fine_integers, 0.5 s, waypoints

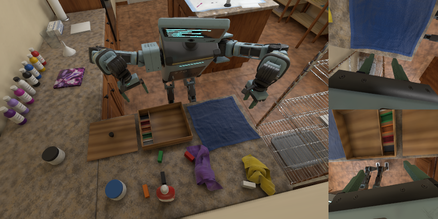R 359 -373 1086, 15 26 -95, 12 -96 -25, 110. L 534 218 1062, 0 0 -100, -100 1 0, 50. Base. Camera 963 -300 1763, -57 7 -82, 19 98 -5
35866,-37301,108645,-28696,-1475,-2443,11000,53351,21769,106199,22117,-22278,-44,5010,0,0,0

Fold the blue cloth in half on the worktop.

41014,-32456,108215,-24178,-6997,-4663,11000,53368,21775,106223,22119,-22281,-50,5010,8,14,0
